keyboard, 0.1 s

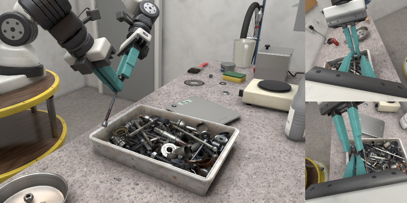R -98 232 645, 43 80 42, 87 -25 -42, 6. L -85 216 681, -24 54 -81, -59 58 56, 29. Camera 403, 0 40 92, 100 0 0

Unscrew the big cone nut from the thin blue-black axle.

R> x6 L> k3 e6 l10
